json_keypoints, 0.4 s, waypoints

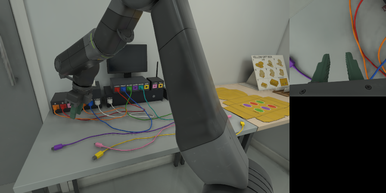R 553 335 875, 17 30 -94, 87 -50 0, 28. Base. Camera -60 241 1195, 87 -31 -39, -32 -95 3
{"arm": {"points": [531.8, 299.2, 987.8, 531.6, 346.9, 875.0, 573.7, 322.9, 875.2]}, "base": [0.0, 0.0, 0.000]}

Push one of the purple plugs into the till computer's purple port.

{"arm": {"points": [482.2, 321.9, 981.7, 462.1, 364.5, 868.7, 510.4, 360.5, 869.1]}}
